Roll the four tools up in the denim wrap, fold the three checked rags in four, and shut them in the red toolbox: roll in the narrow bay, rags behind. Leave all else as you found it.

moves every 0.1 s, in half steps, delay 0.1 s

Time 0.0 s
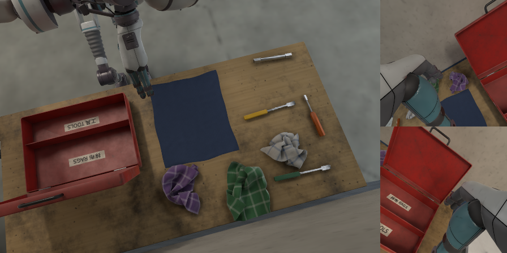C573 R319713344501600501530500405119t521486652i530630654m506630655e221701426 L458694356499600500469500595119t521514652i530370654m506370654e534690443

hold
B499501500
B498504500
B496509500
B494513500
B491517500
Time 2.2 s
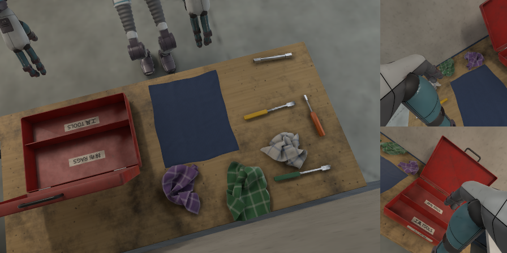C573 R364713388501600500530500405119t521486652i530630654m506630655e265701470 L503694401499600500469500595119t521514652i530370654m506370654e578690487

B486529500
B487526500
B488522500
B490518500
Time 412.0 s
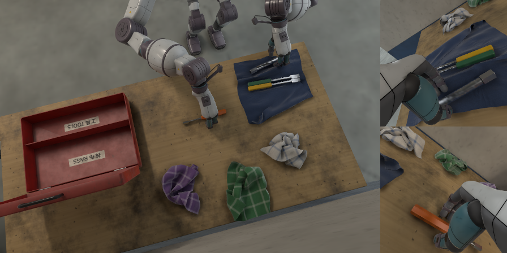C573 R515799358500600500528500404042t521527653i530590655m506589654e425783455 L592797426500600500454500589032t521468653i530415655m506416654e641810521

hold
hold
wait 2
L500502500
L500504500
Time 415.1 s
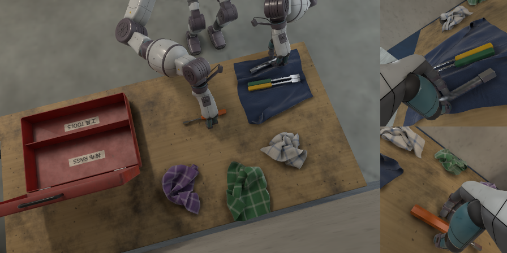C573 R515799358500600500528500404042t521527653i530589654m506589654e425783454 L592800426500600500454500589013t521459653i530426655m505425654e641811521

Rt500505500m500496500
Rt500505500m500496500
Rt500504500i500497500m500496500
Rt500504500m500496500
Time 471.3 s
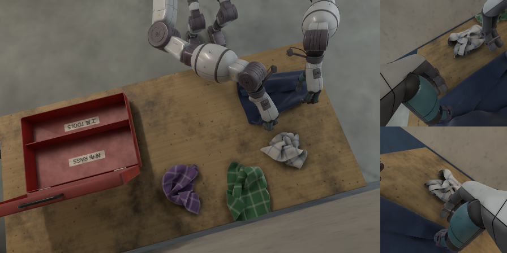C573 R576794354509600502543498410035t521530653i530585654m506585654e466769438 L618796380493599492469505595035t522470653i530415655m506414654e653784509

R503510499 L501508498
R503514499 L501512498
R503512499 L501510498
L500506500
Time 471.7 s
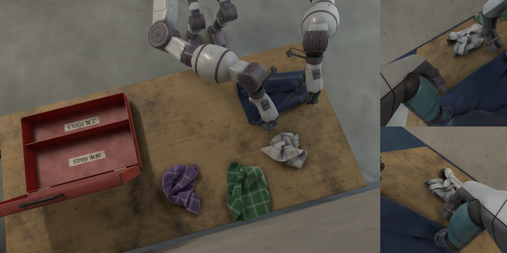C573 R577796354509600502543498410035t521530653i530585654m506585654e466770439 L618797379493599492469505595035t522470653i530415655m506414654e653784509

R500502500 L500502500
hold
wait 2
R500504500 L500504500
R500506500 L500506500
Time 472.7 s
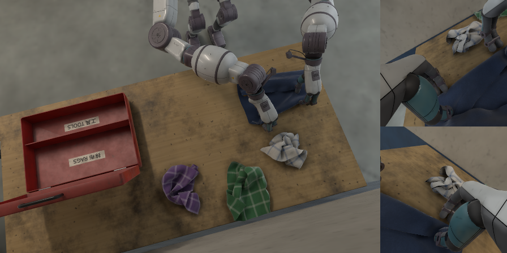C573 R577799354509600502543498410035t521530653i530585654m506585654e466771439 L618800379493599492469505595035t522469653i530415655m506414654e653785510

R500500500 L500500500
Rt500499500
Lt499501500
Lt500501500
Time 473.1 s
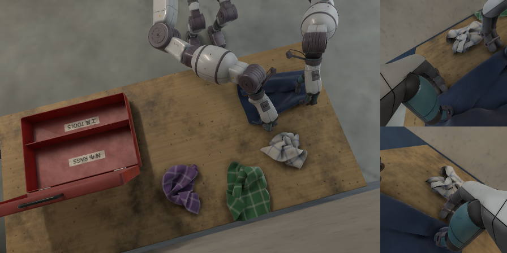C573 R577799354509600502543498410035t521530653i530585654m506585654e466771439 L618800379493599492469505595035t522469653i530415655m506414654e652785510

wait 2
L498502499
L498504499
L498506499
L500508500
hold
Lt500501501
hold
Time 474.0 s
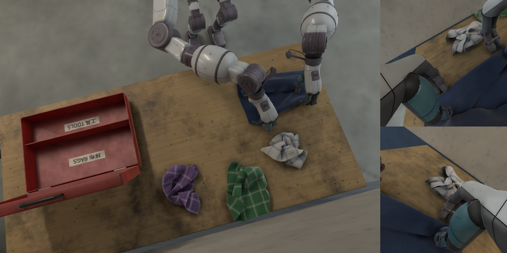C573 R576798354509600502543498410035t521530653i530585654m506585654e466771439 L618800380493599492469505595035t521469653i530415655m506414654e652786510

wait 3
R502502497t500503500i500498500m500497500
Rt500504500i500496500m500496500
R503500495t500504500m500496500 Lt500502500
R502500494t500504500i500496500m500496500
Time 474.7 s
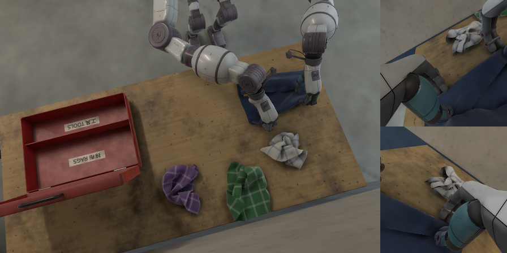C573 R577798353509600502543498410029t521533653i530583654m506582654e466771439 L618800380493599493469505595034t521469653i530415655m506414654e652786510

R502502494t500504500i500496500m500496500
R502502494i500496500m500496500
Rt500504500i500496500m500496500 Lt500502500
Rt500504500i500496500m500496500
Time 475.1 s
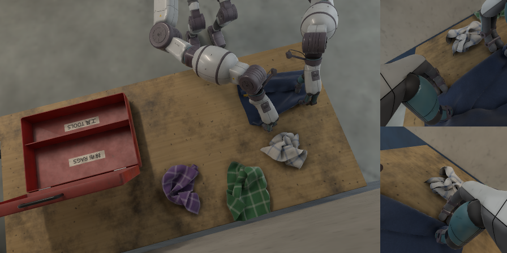C573 R577798352509600502543498410021t522537653i530578654m506578654e467771439 L618800380493599493469505595035t521469653i530415655m506414654e652786510

Rt500504500i500496500m500496500
Rt500504500i500496500m500496500
Rt499504500i500496500m500496500
Rt499504500i500496500m500495500 Lt500502501
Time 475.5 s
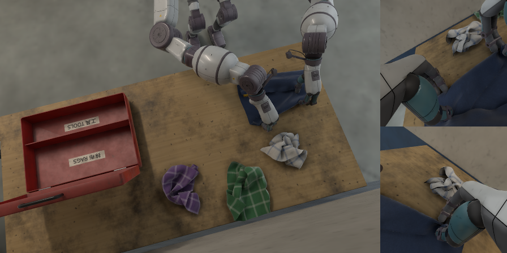C573 R577798352509600502543498410012t522541653i530574654m506573654e467771439 L618800379493599492469505595035t521470653i530415655m506414654e652786510

Rt500504500i500495500m500495500
Rt500505500i500495500m500495500
Rt500505500i500495500m500495500
Rt500505500i500495500m500495500 Lt500499500i500503500m500502500
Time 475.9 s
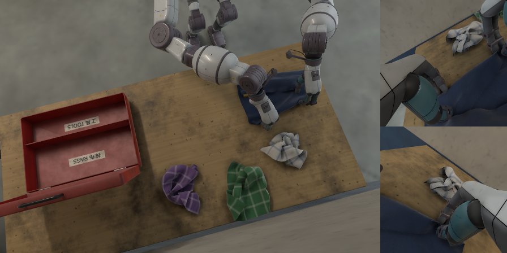C573 R577798352509600501543498410002t522545653i530569655m506567654e467771439 L618800380493599492469505595035t521469653i530415655m506414654e652786510

Rt500506500i500494500m500495500 L501506496t500495500i500506500m500504500
Rt500507500i500492499m500495500 L502506494m500504500
Rt500505498i500495498m500498499 L502508494t500495500i500506500m500504500
Rt501519494i499486495m501493497 L502506494t500495500i500506500m500504500
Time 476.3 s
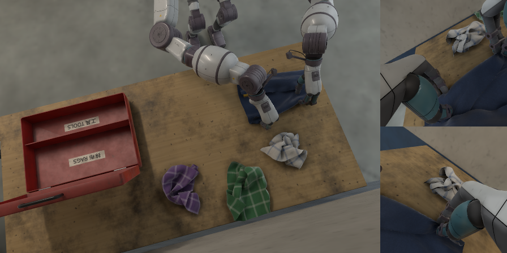C573 R577798352509600501543497410000t521546655i530567656m505563656e467770439 L618800379493599493469505595027t522467654i530420655m506418654e652785510

Rt503531488i498478491m501489494 L502506494t500495500i500506500m500504501
Rt504537484i498474488m501487493 L501506491t500494499i500506499m500504500
Ri496475489m501488494 L503506492t500493500i500507500m500505500
Ri493480491 L503506492m500506500
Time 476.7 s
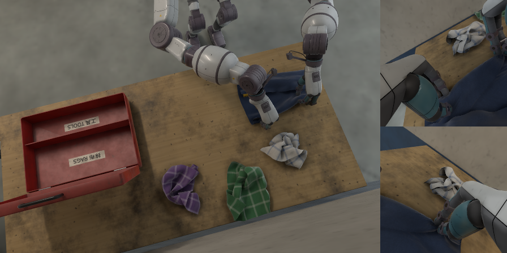C573 R577798352509600501543497410000t519551653i533562655m504562655e467770439 L619800378493599493469505595017t522462654i530428655m506423655e651785509

Ri496478490 L503506492t500494500i500505500m500505500
L503508492t500497499i500507499m500505500
Ri499476489 L503508492i500507500m500506500
L503506492i500507499m500506500
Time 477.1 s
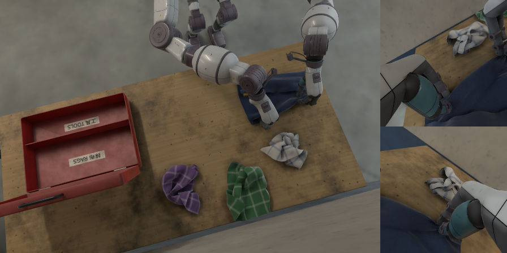C573 R577798352509600501543497410000t517551653i529564655m504562655e467770439 L619800377493599492469505595010t522461654i530433655m506428655e651785508

L503506492i500506499m500506500
Lm500506500
L502506497m500506499
Lt500490498i499506498m500503498
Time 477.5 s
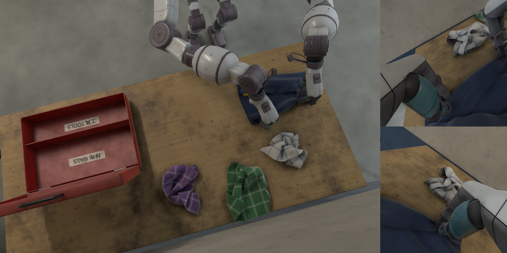C573 R577798352509600501543497410000t518550653i531563655m504562655e467770439 L619800376493599492469505595005t522462654i530437655m506435655e651785508

Lt501477493i499514494m500506496
L502508497t503467488i498520491m501508495
Lt503467487i498521490m501509495
hold
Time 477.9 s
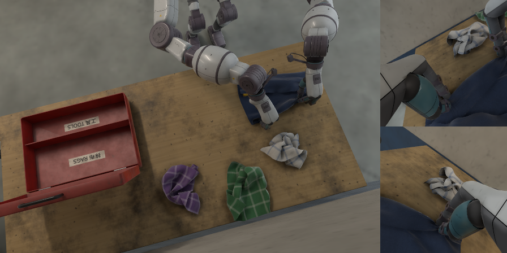C573 R577798352509600502543498410000t518550653i531563655m504562655e467770439 L619800376493599492469505595000t521456653i531439655m507440652e651785508

Lm500506497
Lm500507497
Lt504469488
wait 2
R501500498 L503502499t504469487m501507496
R501496498 L503498499
R500486500 L502488497
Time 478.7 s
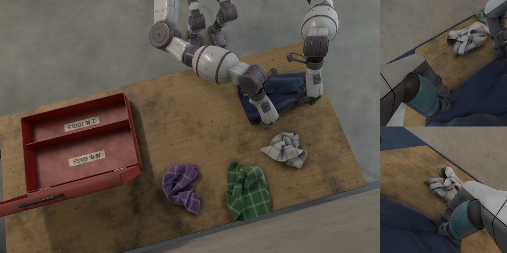C573 R577798352509600502543498410000t518550653i531563655m504562655e467770439 L619800375493599492469505595000t521455653i531438655m506440653e651785508

R500478500 L503478495
R499468502500502500500 L502470494m500508496
R499466502 L501466496503500499500
R498466506502502501500 L501464496504502501500
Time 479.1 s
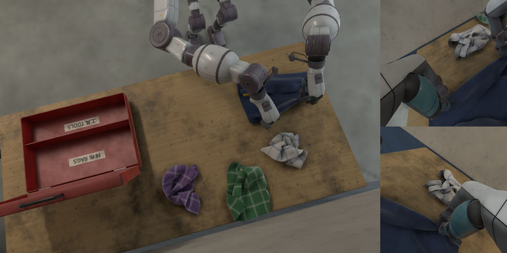C573 R577794352509600502543498410000t518550653i531563655m504562655e468769438 L620796375493599492469505595000t521455653i531438655m506441653e650783506

R496468509504504501500 L502464497506504502500
R496468512506506502500 L501468498506504502500
R495466511506506502500 L501466498508504503500t504469487
R495466514505506503500 L500466500509504501500
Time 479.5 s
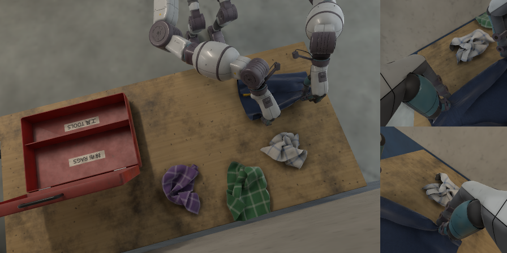C573 R576787354508600504540500408000t518550653i531563655m504562655e468766437 L620789374492600496470501595000t521455653i531438655m505442653e650778503

R495468514507506505500 L500468500509504501500
R495472514508506503500e502476494 L501470498507504500500
R495474511506504502500 L501474498506504502500
R495482507503504502500 L500480500506504502500
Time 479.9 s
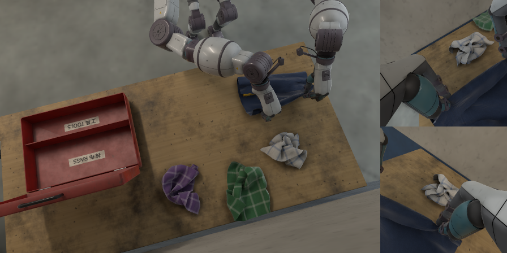C573 R575781357507599508536505407000t518551653i531563655m504562655e469762436 L620783374491600502473496596000t521455653i531438655m505442653e649773499

R498490503 L500488500
R501496503
hold
R500500500
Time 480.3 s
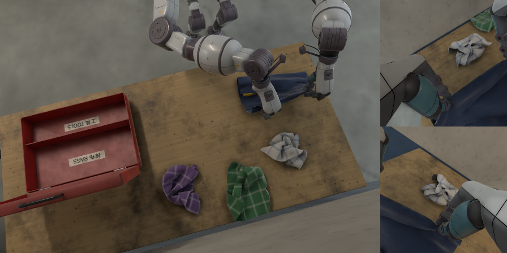C573 R575778358506599509534506406000t518551653i531563655m504562655e469760436 L620780374490599505475493597000t521455653i531438655m505442653e648771497

hold
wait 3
R499498502501502498500 L499498502
R498494506503502499500 L498496503502500501500
R495488514503504499500 L496494509503502502500
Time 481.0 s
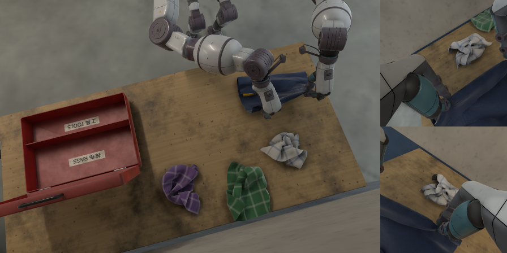C573 R574778359506599510534507406000t518551653i531563655m504562655e469760436 L620780375490599505475492597000t521455653i531438655m505442653e648771497

R494482520506508499500 L494490513503504502500
R493478524506510499500 L494488515505504503500
R493474527507510500500 L493486517505504506500
R492474529508510498500 L492486519505504506500e508492503
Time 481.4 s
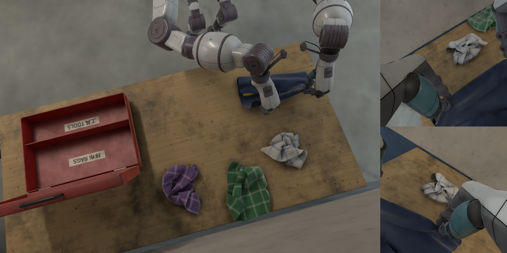C573 R573774363508599512529510405000t518551653i531563655m504562655e468759436 L618778377488599508477489597000t521455653i531438655m505442653e648770497

R492474529508512498500 L492488519505504503500
R490476529508512498500 L492488519507504505500
R491474530507510500500 L491488520507504505500
R491478530507508500500 L492488522507504505500
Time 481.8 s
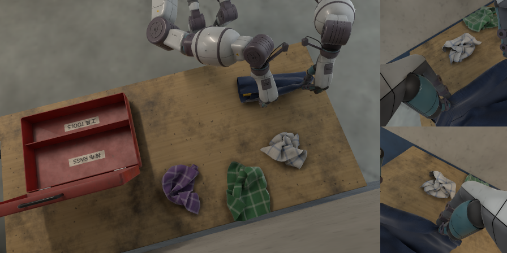C573 R571769369510598517521515403000t518551653i531563655m504562655e467759435 L617775381485598512480485597000t521455653i531438655m505442653e650769498

R494482533507506500500 L494490523505502503500
R493486534509504501500 L494492523506502502500
R495488535509502501500e493494500 L495494525508500503500
R495490535509500501500 L493494527508500503500
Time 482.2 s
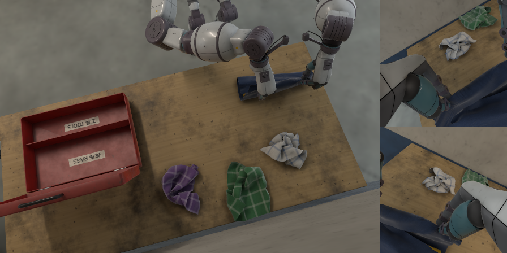C573 R570766376511597522517520403000t518551653i531563655m504562655e465758435 L615773386483597516482481597000t521455653i531438655m505442653e651769499

R494490537 L495496528506500502500
R494492537506500502500 L495496528507500500500
R492494536506500502500 L496496527507500500500
R492498536509500501500 L493496527507500500500
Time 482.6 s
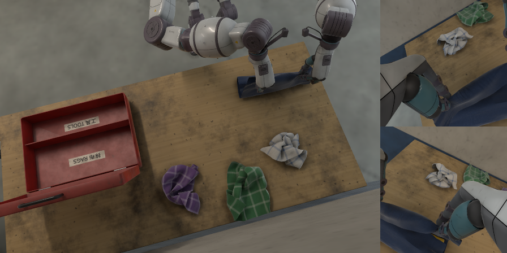C573 R569764384510596525517523404000t518551653i531563655m504562655e464758436 L614772392482596520482476596000t521455653i531438655m505442653e652770500

R494500537e481490499 L495500528506500502500
R494502537506500502500e472478498 L495502528506500502500
R493504539e474482499 L497504529
R493508539504500501500e473486501 L495506528504500501500
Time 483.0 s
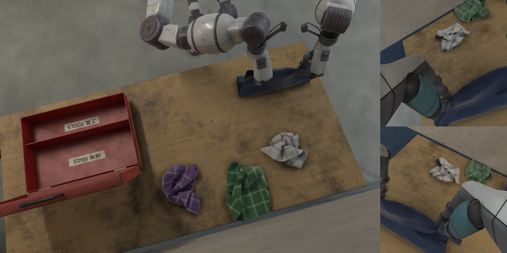C573 R567764392509595529517527405000t518551653i531563655m504562655e460757436 L613772398481595524482473595000t521455653i531438655m505442653e653770502

R495508538504500501500e473482501 L495506528506500502500
R494506533504500501500e478486500 L495504525e514496512
R495504528504500501500e486496503 L497502522504502501500e520488514
R497504522e490496500 L499504516e519484511
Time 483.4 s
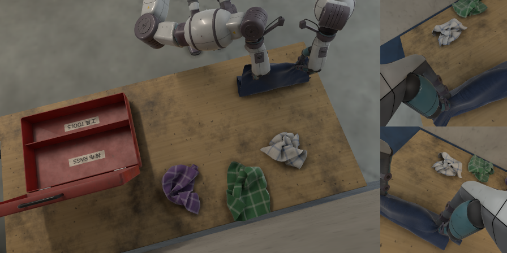C573 R566766399508595531517530406000t518551653i531563655m504562655e455754436 L612773404481595526483470594000t521455653i531438655m505442653e655772505

R498502513503500499500e490490500 L499502509e514484507
Re493490500 Le508490506
hold
R500500500
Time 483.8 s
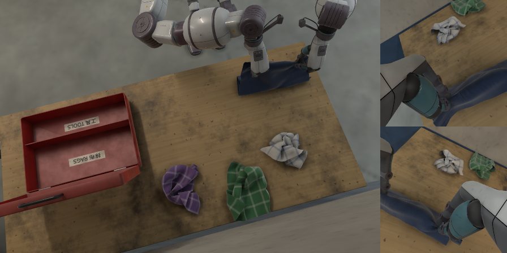C573 R565766402509594533517531406000t518551653i531563655m504562655e453752436 L612774405481594527483469594000t521455653i531438655m505442652e659769507

hold
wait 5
R501502503 L499500502
R500504507 L499502504
R498508513502500501500 L499504509502500501500
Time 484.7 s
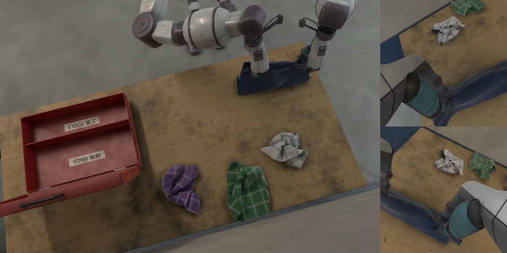C573 R565766402509594533517531406000t518551653i531563655m504562655e453752436 L611774405481594527483469594000t521455653i531438655m505442652e659769507

R496512517 L498508513
R495516521 L497510515503500499500
R496518524503498499500 L497512518
R496518527 L496510519503500499500
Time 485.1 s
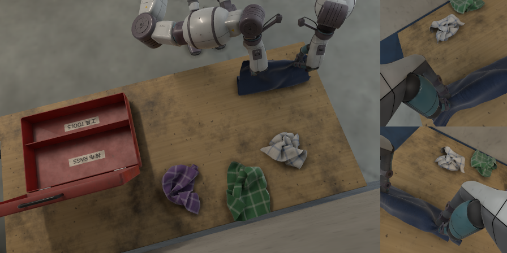C573 R565769405508594533517532407000t518551653i531563655m504562655e451754437 L611775408481594528483468593000t521455653i531438655m505442652e659770508

R496518527503500502500 L496512519504500501500
R496520527 L497512518e511500512
R497520525 L497512518e517494517
R496520524503500499500 L497512518502500501500e519492518
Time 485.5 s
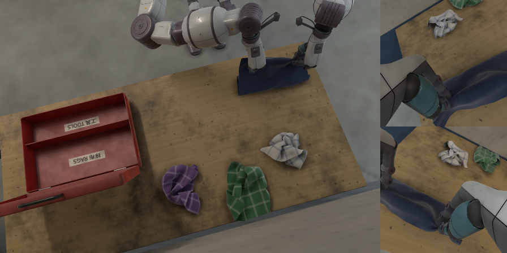C573 R564772410507593535517533407000t518551653i531563655m504562655e450757437 L610778412481593530483467593000t521455653i531438655m505442652e661771511

R496520524 L496514517e517492517
R497524522 L497516518
R497526522 L496516517
R498524520 L497516515
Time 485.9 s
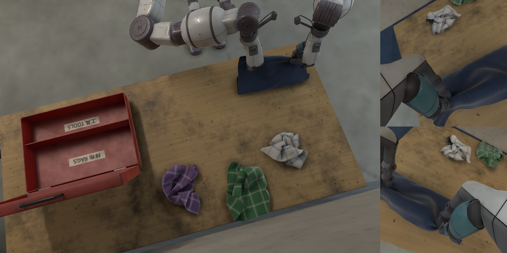C573 R563778416508593536517534408000t518551653i531563655m504562655e447761439 L609781416481593531483466593000t521455653i531438655m505442653e665771515

R496524519 L498516513
R497524518 L498516513
R496520517e489506505 L499514512
R498514511 L499510509
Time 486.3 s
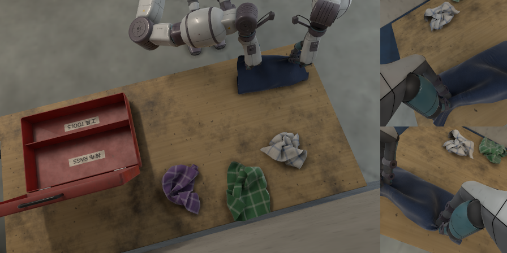C573 R562782419508593536517534408000t518551653i531563655m504562655e446764440 L609784418480593531483466593000t521455653i531438655m505442653e665773517

R498508506 L498504506
R499504504
hold
L500500500
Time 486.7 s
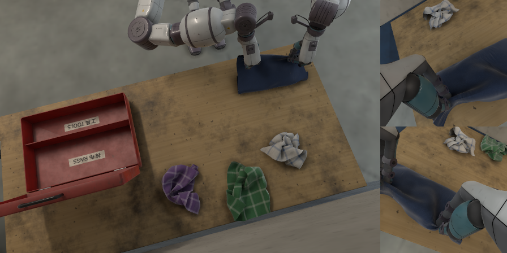C573 R562784421508593536517534408000t518551653i531563655m504562655e445764440 L609785420480593531483466593000t521455653i531438655m505442653e666773518

hold
hold
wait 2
R499502502 L501502503
R501504503 L499502504
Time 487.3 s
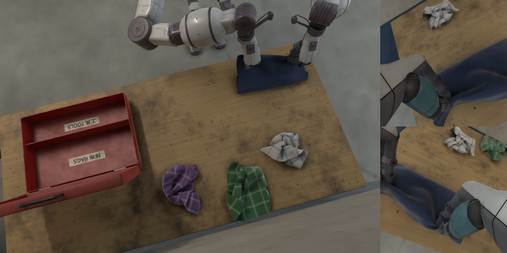C573 R562784421508593536517534408000t518551653i531563655m504562655e445764440 L609785420480593531483466593000t521455653i531438655m505442652e666773518

R498508506 L499506509
R499512509 L498508513500498500500
R498516511 L499510516
R498518511497500501500 L499510516
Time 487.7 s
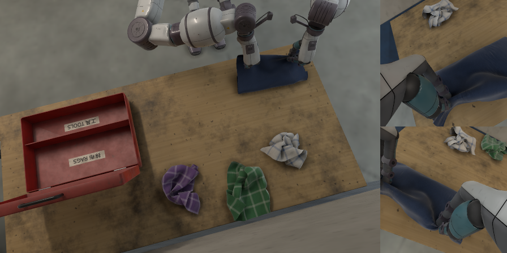C573 R562786422508593536517534408000t518551653i531563655m504562655e444766441 L608787422480593531483466592000t521455653i531438655m505442653e667775520

R498518506496500499500 L499514512497500501500
R501518503494500498500 L499518504494500498500
R501520498491500499500 L501520496491500499500
R499520497491500499500 L501520491491500499500
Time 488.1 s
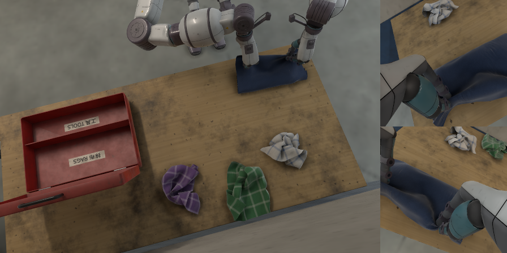C573 R561789423508594533517532407000t518551653i531563655m504562655e443767442 L608789423480594529482468593000t521455653i531438655m505442653e668776523

R500520493491500499500 L502520489491500499500
R502516489491500499500 L502518487489500498500
R504514488491500499500 L502514487491500499500
R501510488491500499500 L502512489493500500500
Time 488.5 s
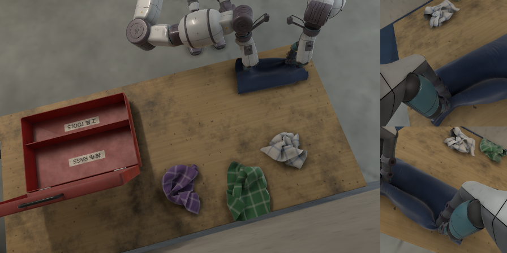C573 R562793422509596528517526405000t518551653i531563655m504562655e442769443 L609793421482596522482474595000t521455653i531438655m505442652e668779525

R501508491494500498500 L503510492494500498500
R502504494496500499500 L501506496
L499502497
hold
